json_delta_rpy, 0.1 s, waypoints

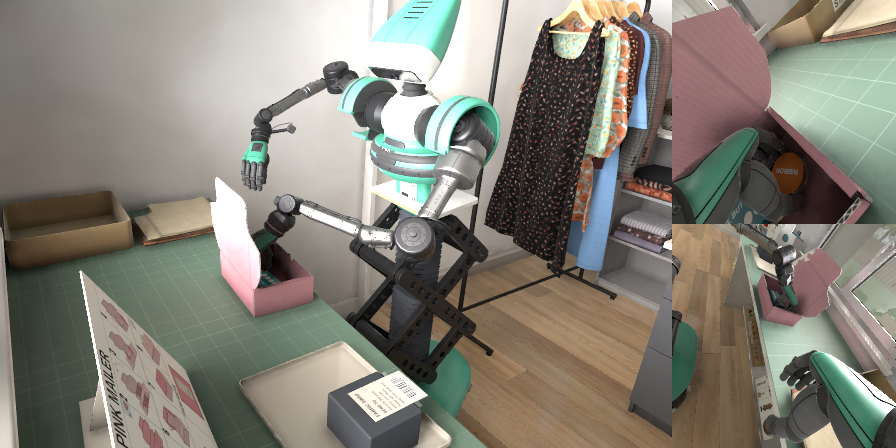R 340 -386 900, -1 0 -100, 64 77 0, 51, tips 15 14 125, 21 80 125, 4 80 125, -12 80 122, -27 82 109. L 524 -41 778, 1 0 -100, -96 29 -1, 56, tips 15 -10 125, 21 -82 126, 4 -80 125, -13 -76 121, -28 -78 109. Base. Camera 991 1095 1440, -50 -77 -39, -85 53 3

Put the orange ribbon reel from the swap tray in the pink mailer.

{"right": {"position": {"x": 0.2, "y": 0.2, "z": -0.4}, "rotation": {"roll": -0.1, "pitch": 0.2, "yaw": 0.1}, "thumb": {"thumb_x": 0.1, "thumb_y": -0.2, "thumb_z": 0.0}, "index": {"index_x": 0.8, "index_y": 0.6, "index_z": 0.0}, "middle": {"middle_x": 0.0, "middle_y": 0.1, "middle_z": 0.0}, "ring": {"ring_x": 0.0, "ring_y": 0.2, "ring_z": 0.0}, "little": {"little_x": 0.0, "little_y": 0.2, "little_z": 0.0}}, "left": {"position": {"x": 0.1, "y": 0.1, "z": -0.4}, "rotation": {"roll": 0.0, "pitch": 0.1, "yaw": 0.3}, "grip": 0.74, "thumb": {"thumb_x": -0.1, "thumb_y": 5.5, "thumb_z": 0.1}, "index": {"index_x": -0.1, "index_y": -6.8, "index_z": 0.0}, "middle": {"middle_x": 0.0, "middle_y": -13.3, "middle_z": 0.0}, "ring": {"ring_x": 0.0, "ring_y": -12.2, "ring_z": 0.0}, "little": {"little_x": 0.0, "little_y": -12.1, "little_z": -1.0}}, "base": {"forward": 0.6, "left": -0.1, "turn_left": 0.0}}
